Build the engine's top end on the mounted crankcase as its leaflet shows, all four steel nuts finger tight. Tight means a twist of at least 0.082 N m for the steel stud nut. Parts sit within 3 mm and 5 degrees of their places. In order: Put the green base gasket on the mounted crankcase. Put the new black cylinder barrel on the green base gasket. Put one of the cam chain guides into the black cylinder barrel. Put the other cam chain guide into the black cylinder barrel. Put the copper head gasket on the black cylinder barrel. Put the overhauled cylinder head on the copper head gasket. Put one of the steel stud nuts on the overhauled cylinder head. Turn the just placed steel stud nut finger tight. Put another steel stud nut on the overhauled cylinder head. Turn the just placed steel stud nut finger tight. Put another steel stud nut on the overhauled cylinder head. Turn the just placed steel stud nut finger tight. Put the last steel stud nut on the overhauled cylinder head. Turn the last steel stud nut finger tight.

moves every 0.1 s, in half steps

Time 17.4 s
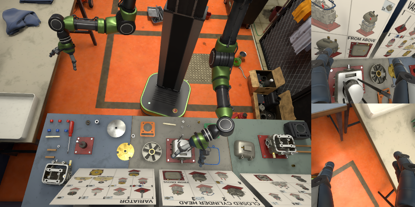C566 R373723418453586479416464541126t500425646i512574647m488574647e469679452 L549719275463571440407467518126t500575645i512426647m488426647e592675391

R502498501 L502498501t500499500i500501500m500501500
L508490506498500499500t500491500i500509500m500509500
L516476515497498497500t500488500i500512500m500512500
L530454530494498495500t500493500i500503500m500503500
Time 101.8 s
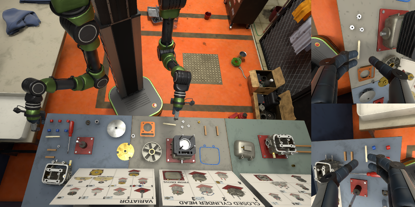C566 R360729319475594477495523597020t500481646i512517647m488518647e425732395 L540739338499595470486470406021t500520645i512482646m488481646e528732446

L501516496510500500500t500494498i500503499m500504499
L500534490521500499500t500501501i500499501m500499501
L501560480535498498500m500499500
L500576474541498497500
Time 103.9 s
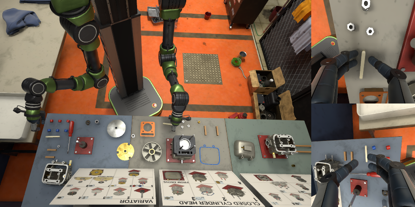C566 R360729319475594477495523597020t500481646i512517647m488518647e425732395 L540765333500600500487500401021t500520646i512481647m488481646e530730434

L500512503
L500512503
L500498503
hold
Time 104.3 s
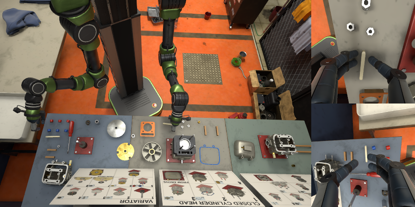C566 R360729320475594477495523597020t500481646i512517647m488518647e425732395 L540766333500600500487500401021t500520646i512481647m488481646e530730434

hold
Li500499500
Li500499499
hold
L500500503501500498500t500495500i500505500m500503501
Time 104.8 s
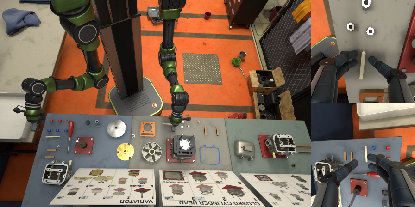C566 R360729320475594477495523597020t500481646i512517647m488518647e425732395 L540766333500600500487500401022t500520646i512481646m488481646e530730434

L500500500505500494500i500504500m500504500
L500500500509500492500i500504500m500505500
L500500500509500492500t500496499m500503499
Lt500493497i500505498m500505498
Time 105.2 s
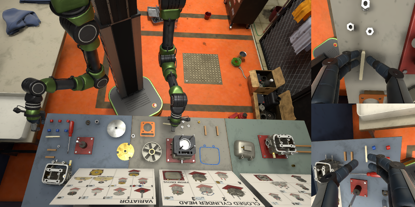C566 R360729319475594477495523597020t500481646i512517647m488518647e425732395 L540766333504600505487505401012t500514645i512485646m488486646e530730432

Lt500501500i500501500m500501500
L500500503t500502501
hold
Lt500503501
Lt500503501
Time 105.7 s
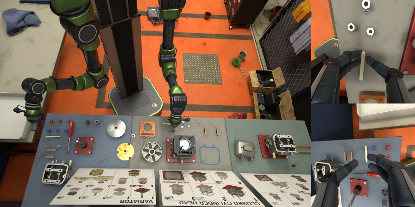C566 R360729319475594477495523597020t500481646i512517647m488518647e425732395 L540766333504600505487506401011t500514645i512486646m488486646e530730431

Lt500503501
Lt500503501
hold
L500502503499500502500t500501500
L500502503495500503500t500497499i500502499m500503499
L502502504493500505500t500495498i500504498m500505498
L502502504495500503500i500504499
